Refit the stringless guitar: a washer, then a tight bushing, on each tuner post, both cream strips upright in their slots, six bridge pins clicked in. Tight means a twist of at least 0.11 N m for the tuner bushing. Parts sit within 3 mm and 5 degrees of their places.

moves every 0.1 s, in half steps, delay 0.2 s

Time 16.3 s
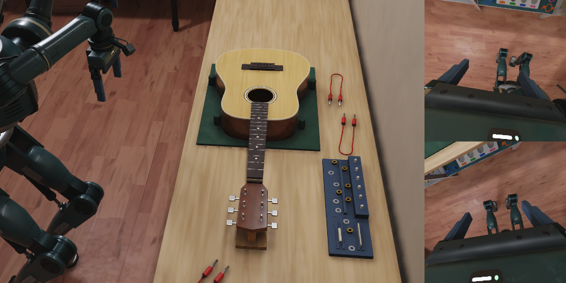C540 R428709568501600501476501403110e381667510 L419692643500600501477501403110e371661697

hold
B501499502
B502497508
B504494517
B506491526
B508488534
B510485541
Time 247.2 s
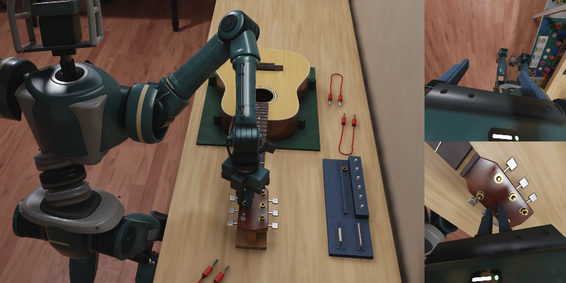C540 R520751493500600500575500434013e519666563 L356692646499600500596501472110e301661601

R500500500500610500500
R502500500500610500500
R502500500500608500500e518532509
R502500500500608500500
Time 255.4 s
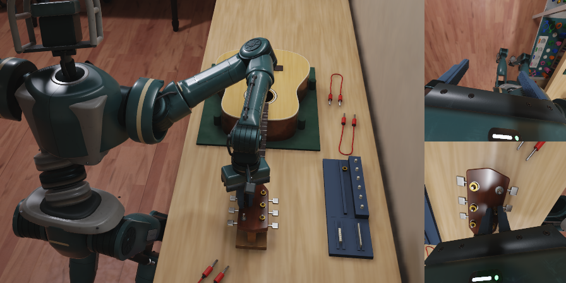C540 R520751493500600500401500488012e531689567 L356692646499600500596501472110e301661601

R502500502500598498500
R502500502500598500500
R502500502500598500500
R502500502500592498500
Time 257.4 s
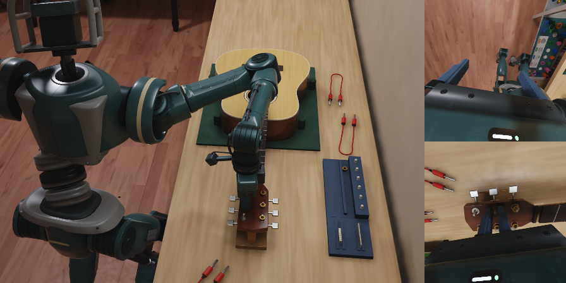C540 R520751493500600500499500600016e535698567 L356692646499600500596501472110e301661601

hold
hold
R500482500e498492500
R502464502
R514456510
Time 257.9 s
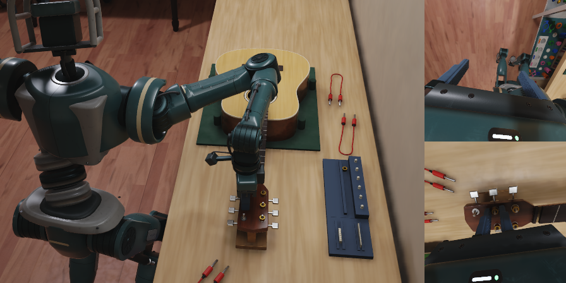C540 R520750493500600500499500600019e534697567 L356692646499600500596501472110e301661601

R530460519500496500500
R549472534500476500500
R561486544500454500500
R568496548500436500500
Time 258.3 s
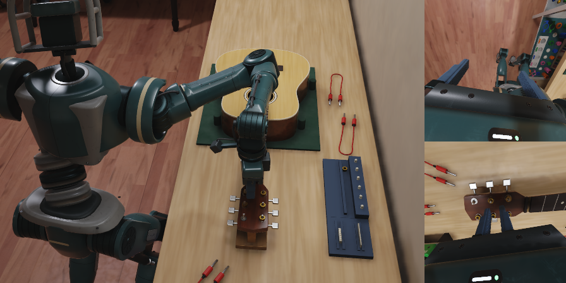C540 R526741498500600500491500600019e532696572 L356692646499600500596501472110e301661601

R570504548500424500500
R570510548500420500500
R568514548500420500500
R568516546502420500500
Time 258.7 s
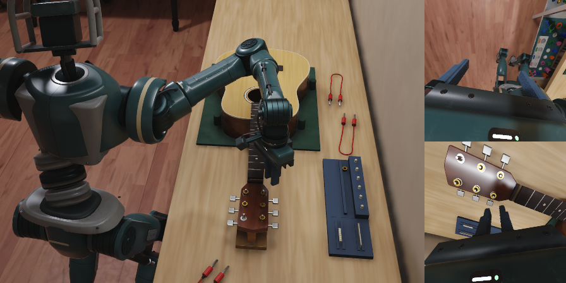C540 R541742508499600500441500581019e527693582 L356692646499600500596501472110e301661601

R568518546502422500500
R568520546500422498500
R566522549500420498500e488490512
R566524547500420500500e493490505
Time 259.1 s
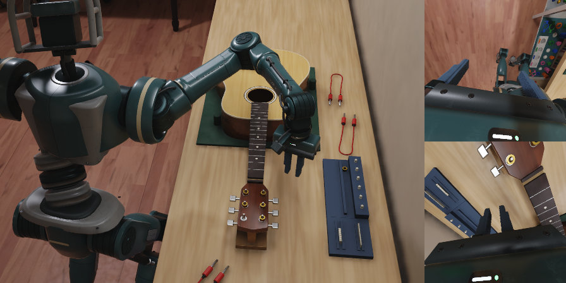C540 R556746518500600500405500533019e524692587 L356692646499600500596501472110e301661601

R565524545500420500500
R565526545500422500500
R566526547500422500500
R565526545500420500500
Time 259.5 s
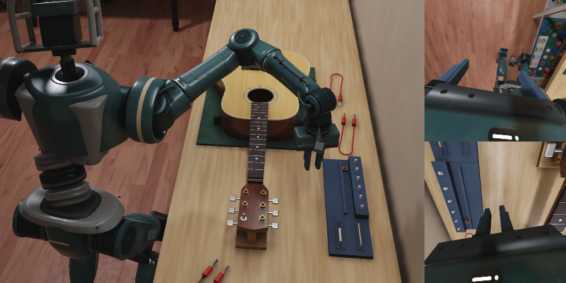C540 R571751529500600500404499472019e524691587 L356692646499600500596501472110e301661601

R565528545502420500500e511504484
R565530545502422500500e513506481
R563530543500422500500e516512479
R556528538500426500500
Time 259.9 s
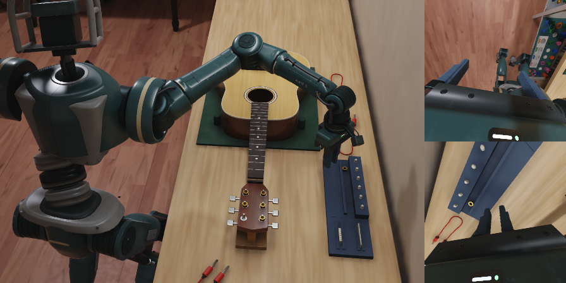C540 R585757539499600500437500422019e526693584 L356692646499600500596501472110e301661601

R547524532502436498500
R535520522502450498500
R523514516500464500500
R510508508500482500500
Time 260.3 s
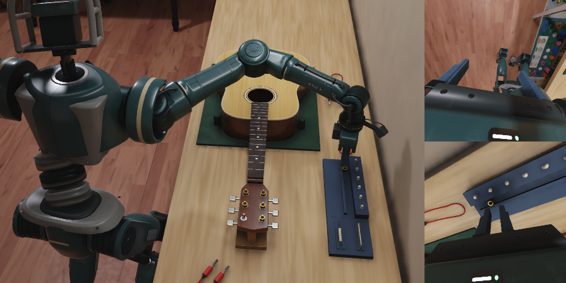C540 R596763546500600500481500402019e530697580 L356692646499600500596501472110e301661601

hold
R500498500
hold
R500502500
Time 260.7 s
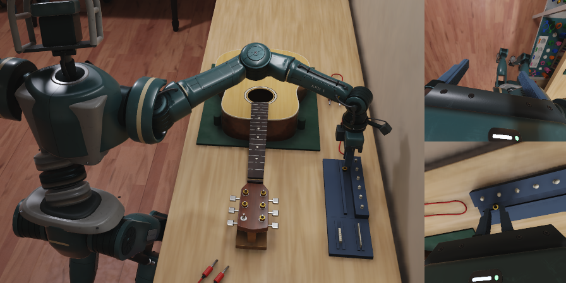C540 R597764547500600500489500401019e530698579 L356692646499600500596501472110e301661601

R498510500
R498518498
R498518498
R500516498
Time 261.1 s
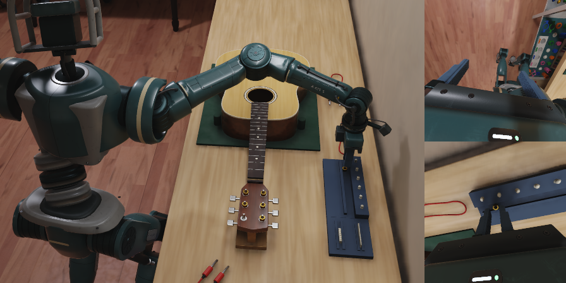C540 R597766547500600500489500401019e530698580 L356692646499600500596501472110e301661601

R500512500
R502510500
R502508500
R504508499
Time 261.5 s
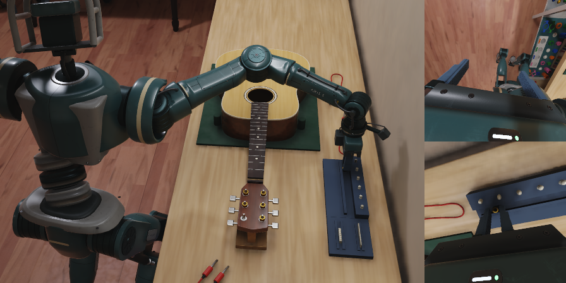C540 R597769547500600500489500401019e531700580 L356692646499600500596501472110e301661601

R502508502
R502508500
R500508500
R500506500
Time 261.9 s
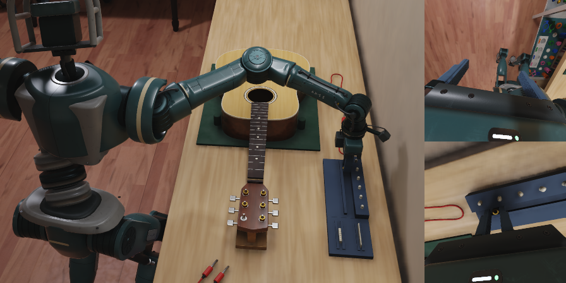C540 R597770547500600500489500401019e531701579 L356692646499600500596501472110e301661601

R500506502
R500504500
R498502500
hold
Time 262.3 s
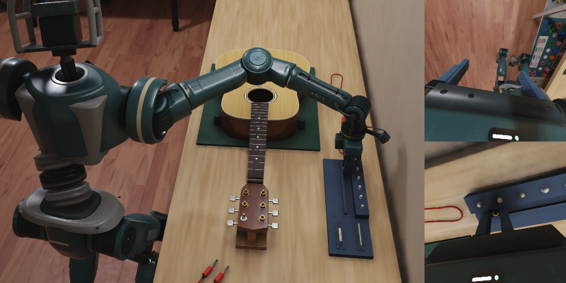C540 R597772547500600500489500401019e531701579 L356692646499600500596501472110e301661601

hold
R500500500
R500500500500500500481
hold
hold
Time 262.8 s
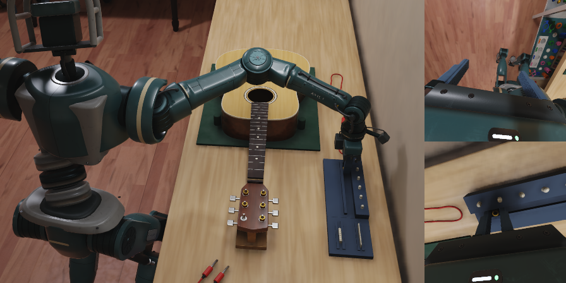C540 R597772547500600500489500401018e531701580 L356692646499600500596501472110e301661601

hold
hold
hold
R500484500e498486498
R498464498e496476499
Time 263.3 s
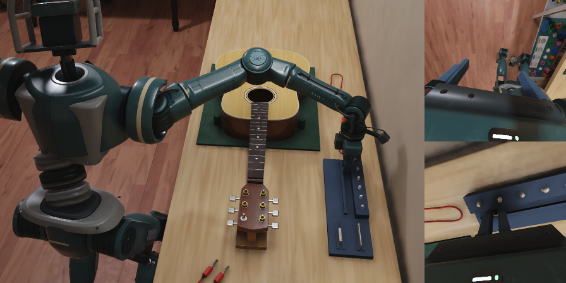C540 R597772547500600500489500401012e531701580 L356692646499600500596501472110e301661601

R483448487e489468506
R466442472500498500500e482460512
R447440457500490500500e478452512
R433444445500480502500e476452511
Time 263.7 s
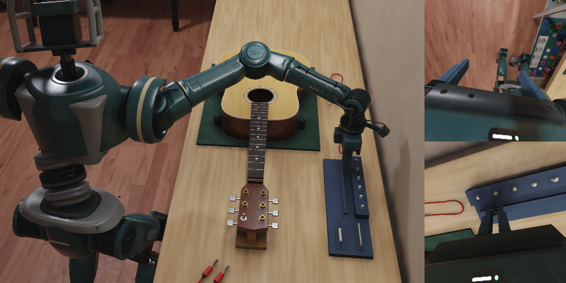C540 R593762544500600500489500401012e529694581 L356692646499600500596501472110e301661601

R426452439498472502500e477452506
R421458435498466500500e478452500
R421464435500466500500e479454494
R419468434500466502500
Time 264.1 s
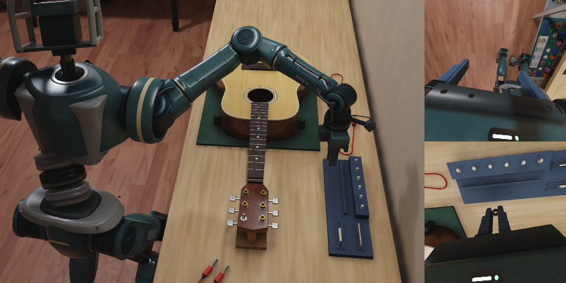C540 R578751531501600500509500400012e523683582 L356692646499600500596501472110e301661601

R418472432498464502500
R418474432498464502500
R418476432498466500500
R419480434498466500500e486460468
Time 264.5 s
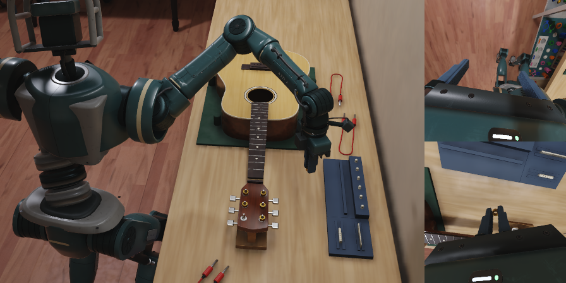C540 R560744517500600501535500406012e520675579 L356692646499600500596501472110e301661601

R416484432498464502500
R416486432498464502500
R416490430500466500500
R416494432500466500500
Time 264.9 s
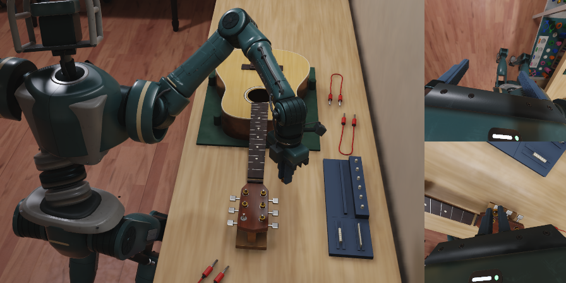C540 R541740502500600500558500419012e517666571 L356692646499600500596501472110e301661601

R421504435498468502500
R430512442498472502500e503490449
R449518457498478502500e513506463
R471520473498484500500e512510477
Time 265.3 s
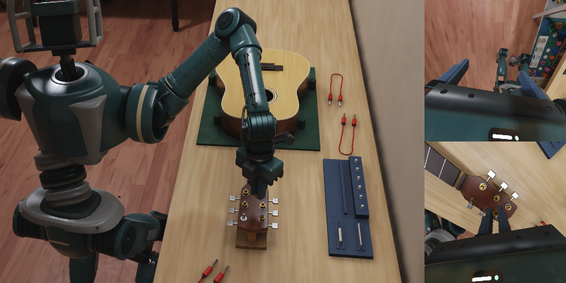C540 R524741488500600501576500435012e516661558 L356692646499600500596501472110e301661601

R488514488
hold
hold
hold
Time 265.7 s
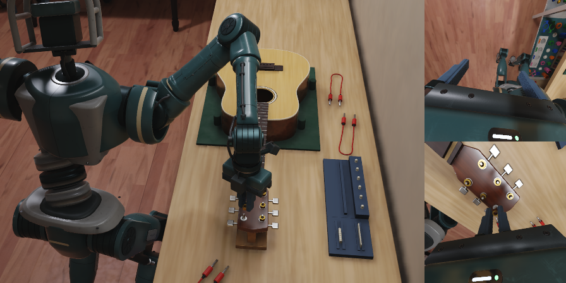C540 R520744485500600500580500440012e517662555 L356692646499600500596501472110e301661601

R497510496
R494520491
R495522493
R498516498
R500512500
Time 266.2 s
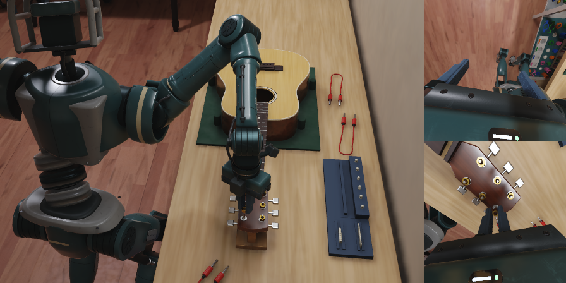C540 R519746483500600500580500440012e518663553 L356692646499600500596501472110e301661601

R500510500
R500510500
R500508500
R500506500
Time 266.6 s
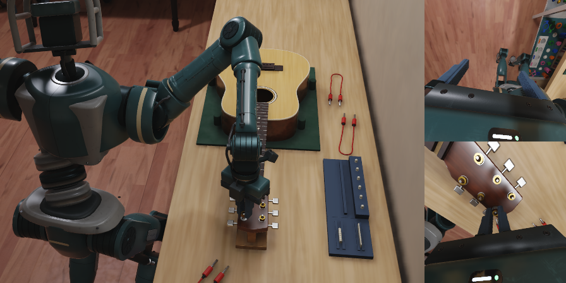C540 R519749483500600500580500440012e519664552 L356692646499600500596501472110e301661601

R500504500
hold
hold
hold
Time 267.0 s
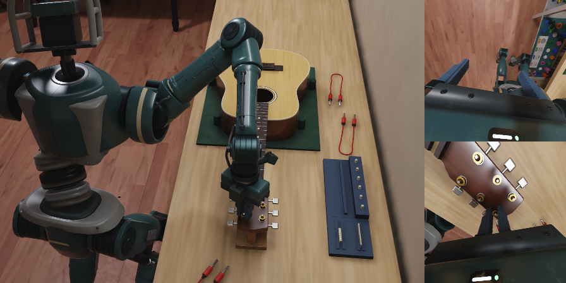C540 R519750483500600500580500440012e519664552 L356692646499600500596501472110e301661601

R502500500500544500500
R502500498500590500500
R502500498500608500500
R502500498500608500500
R502500498500608500500
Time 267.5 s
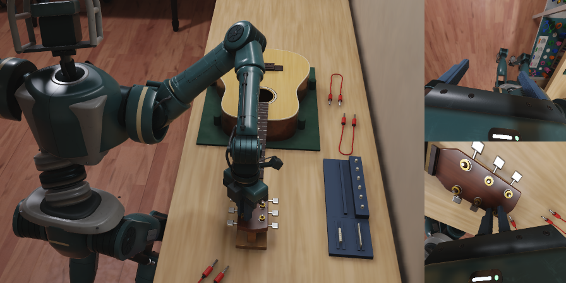C540 R519750483500600500547500412012e524670554 L356692646499600500596501472110e301661601

R502500498500608500500e519530505
R500500498500608498500
R500500498500610498500
R500500498500608500500
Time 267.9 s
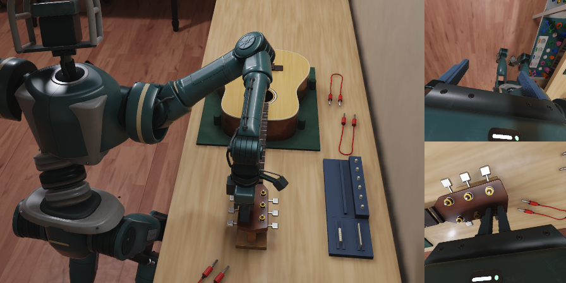C540 R519750483500600500468500405012e529678555 L356692646499600500596501472110e301661601

R498500498500608500500
R498500498500608500500
R498500500500610500500
R498500500500610500500
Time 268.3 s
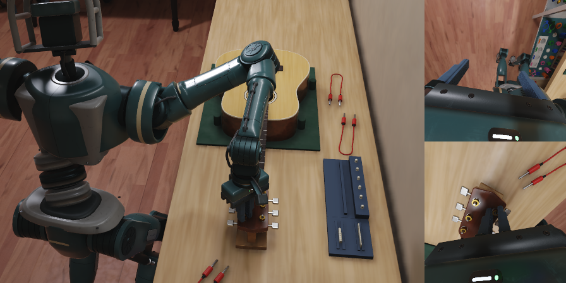C540 R519751482500600500409500459012e532685555 L356692646499600500596501472110e301661601

R498500500500608500500
R498500500500608498500e506514501
R498500502500608498500
R500500502500608500500
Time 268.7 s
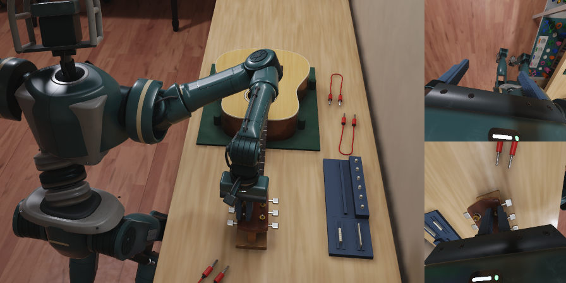C540 R518751482500600500408500539012e534689555 L356692646499600500596501472110e301661601

R500500502500610500500
R500500502500610498500
R500500502500608498500
R502498502500608498500
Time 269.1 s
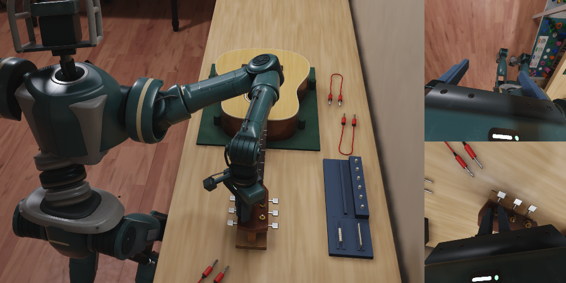C540 R518751482500600500467500594012e535693556 L356692646499600500596501472110e301661601

R502498502500608498500
R502498502500608498500
R502498502500610500500
R504498501500610500500
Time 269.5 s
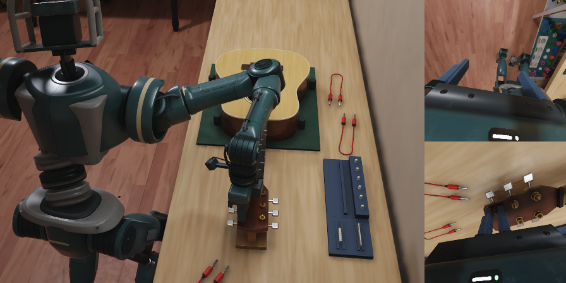C540 R518751483500600500546500589012e536697556 L356692646499600500596501472110e301661601

R504498501498600498500
R502498500498562498500
R502498500500522500500
R502498500500504500500
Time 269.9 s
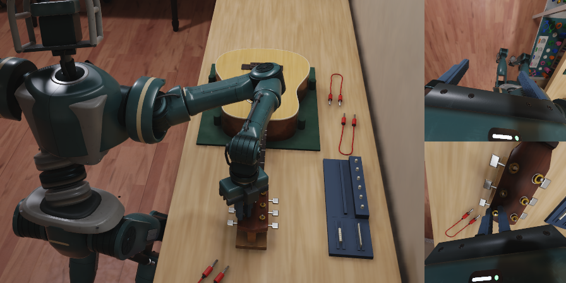C540 R518751483500600500594500533012e537699557 L356692646499600500596501472110e301661601

hold
R502498500500500500510
R502498500500500500507
hold
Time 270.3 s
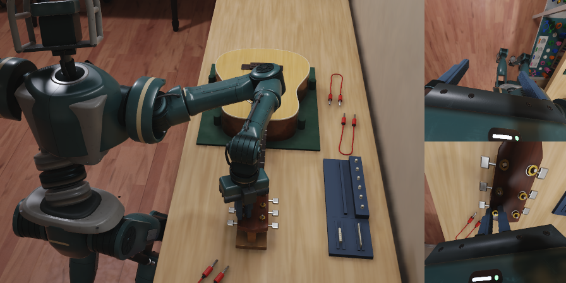C540 R518751483500600500596500528012e537699556 L356692646499600500596501472110e301661601

hold
R498500500500492500500
R498500500500454500500
R500500500500412500500
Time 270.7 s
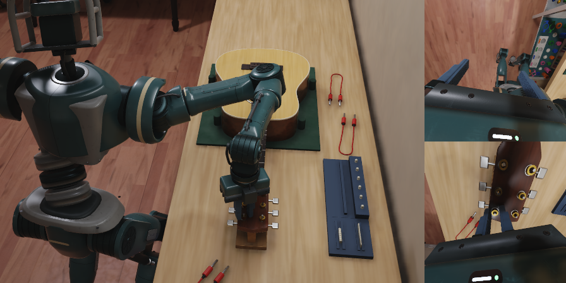C540 R519750483500600500596500529019e537699556 L356692646499600500596501472110e301661601

R500500500500392500500e494480501
R500502500500390500500
R500500498500390500500
R500500500500390500500
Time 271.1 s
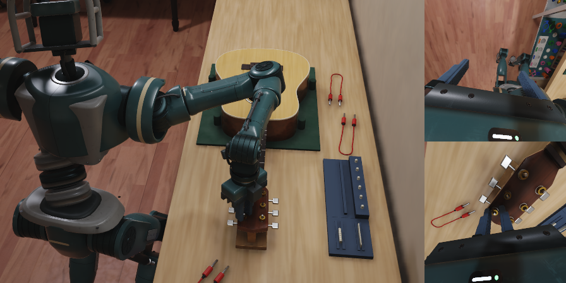C540 R518750483500600500559500581019e536696557 L356692646499600500596501472110e301661601

R500500500500390500500
R500500500500390500500
R500500500500390502500
R500500498498390500500
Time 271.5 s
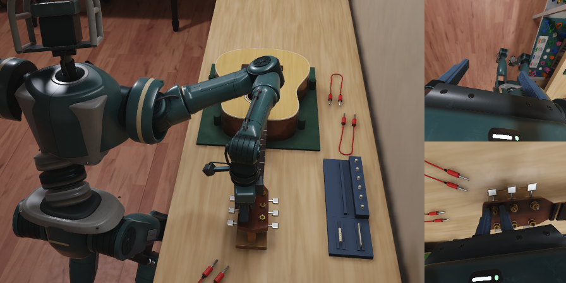C540 R518750483500600500480500598019e535693557 L356692646499600500596501472110e301661601

R500500498500390500500
R500500500500390500500
R502500500500390500500e490472500
R500500500500390500500
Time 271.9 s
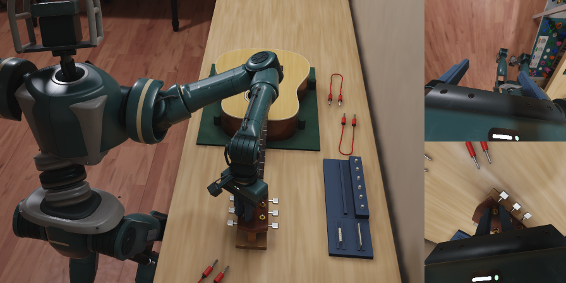C540 R518751483500600500414500551019e534689556 L356692646499600500596501472110e301661601

R500500500498390500500
R500500500498390502500
R500500500500390502500
R500498498500390500500
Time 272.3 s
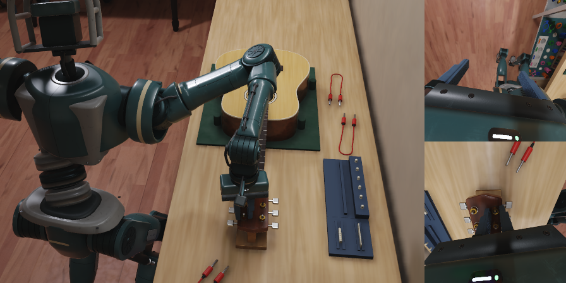C540 R519751483500600500404500470019e531683556 L356692646499600500596501472110e301661601

R500500498500390500500
R500500500500390502500e481464495
R500500500498390500500
R500500500500390500500
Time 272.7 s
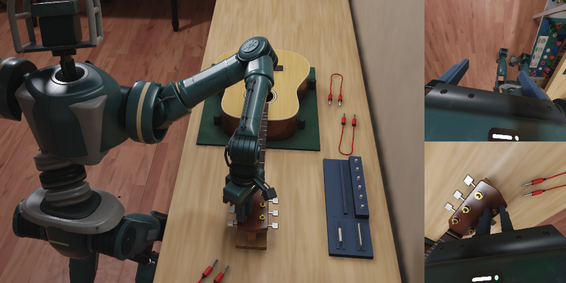C540 R519751483500600500458500409019e528676555 L356692646499600500596501472110e301661601

R500500500500390502500
R502500498500390500500
R500500500500392500500
R500500500500398500500
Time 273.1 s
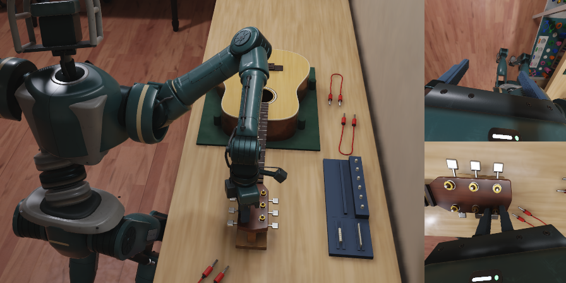C540 R519751483500600500539500408019e523668553 L356692646499600500596501472110e301661601

R500500500500436500500
hold
R500500500498498500500
hold
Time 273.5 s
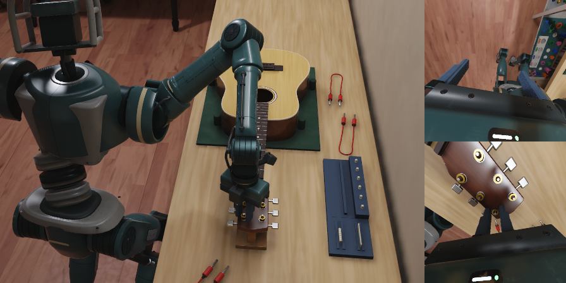C540 R519751483500600501584500446019e519664551 L356692646499600500596501472110e301661601

hold
R500500500500500500481
hold
hold
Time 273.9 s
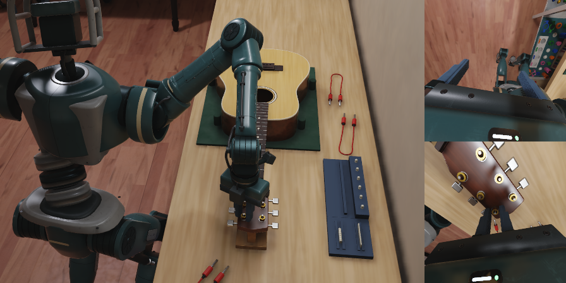C540 R519751483500600500584500446019e519664551 L356692646499600500596501472110e301661601

hold
R500500500500508500500
R500500500500546500500e511512504
R500500500500588500500
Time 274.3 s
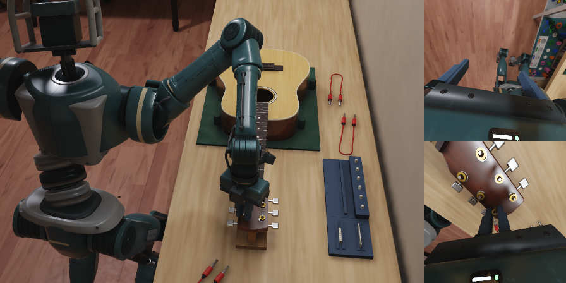C540 R519751483500600500584500445013e519664551 L356692646499600500596501472110e301661601

R500500500500608500500
R500500500500610500500
R500500500500608498500
R500498500500610498500
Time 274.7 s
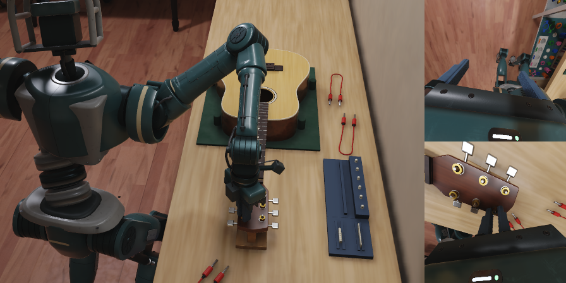C540 R519751483500600500533500406012e525672554 L356692646499600500596501472110e301661601

R500498500500610500500
R500498500500610500500
R500498500500610500500e513526504
R500498500500610500500
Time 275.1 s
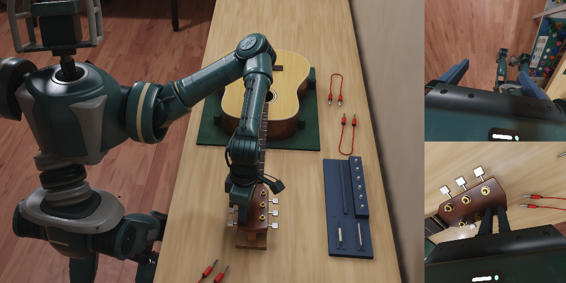C540 R519751483500600500453500412012e530680556 L356692646499600500596501472110e301661601

R500498500500610498500
R500498500500610498500
R500498500500610500500
R502498500500610500500
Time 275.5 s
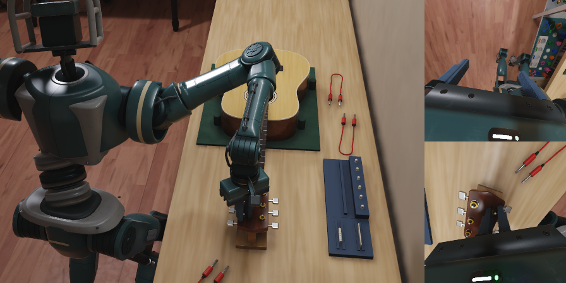C540 R519751483500600500403500476012e532685556 L356692646499600500596501472110e301661601

R502498500500610498500
R502498500500610498500
R502498500500610500500
R502498500500610500500e504512501
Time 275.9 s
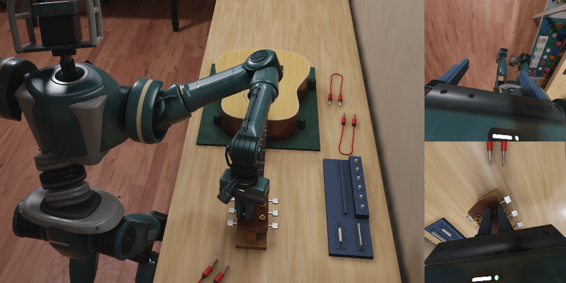C540 R519751483500600500417500556012e535691556 L356692646499600500596501472110e301661601

R502498500500610498500
R502498500500610498500
R502498500500610498500
R502498500500610500500
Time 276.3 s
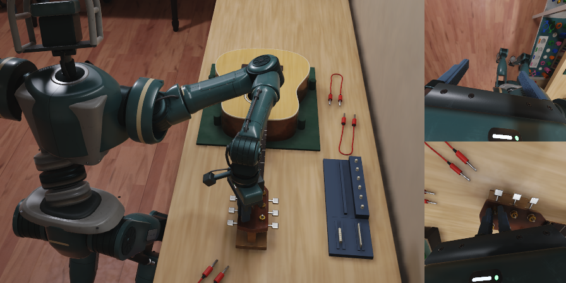C540 R518751483500600500485500599012e536694556 L356692646499600500596501472110e301661601

R502498500500608500500
R502498500498610498500
R502498500498610498500
R502498500500602500500
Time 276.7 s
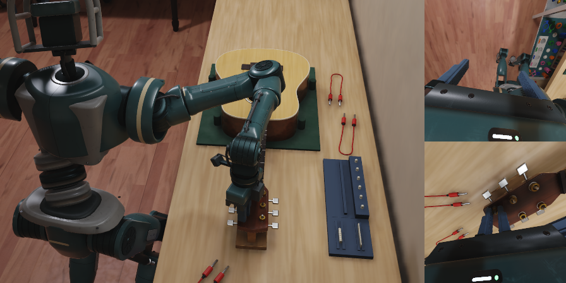C540 R518751483500600501563500578012e537698556 L356692646499600500596501472110e301661601

R502498500500564500500
hold
hold
hold
